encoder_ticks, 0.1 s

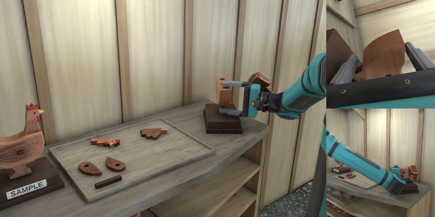R joints 23 -8 131 99 77 -33, 616 1 123, 62 78 -1, 1 0 100, 92. Camera -454 515 565, 89 -24 -38, -26 -96 -1
2306,1959,3535,3169,2920,1669,92

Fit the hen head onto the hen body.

2325,1954,3539,3158,2936,1672,92
